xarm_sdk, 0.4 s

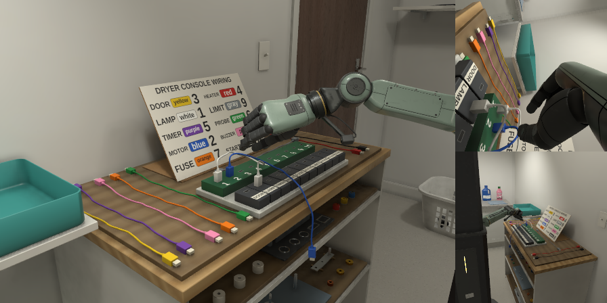R 408 -538 996, 7 -75 -66, 95 -15 27, 11, tips 20 35 149, 21 78 150, 8 52 90, -14 49 80. Base. Camera 1087 -28 1267, -72 -62 -32, -65 76 0
arm.set_servo_cartesian([408.1, -538.1, 995.9, 158.1, 44.4, 65.2])
arm.set_gripper_position(83)
arm.move_thumb(19.9, 34.6, 148.9)
arm.move_index(20.5, 77.5, 149.9)
arm.move_middle(8.2, 52.4, 89.8)
arm.move_ring(-13.6, 48.7, 80.0)
base.move(0.0, 0.0, 0.0)

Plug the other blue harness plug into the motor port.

arm.set_servo_cartesian([409.9, -448.4, 1001.9, 163.9, 44.4, 62.1])
arm.set_gripper_position(81)
arm.move_thumb(19.6, 35.0, 148.9)
arm.move_index(20.0, 77.5, 150.0)
arm.move_middle(7.9, 52.7, 89.4)
arm.move_ring(-13.6, 48.3, 79.3)
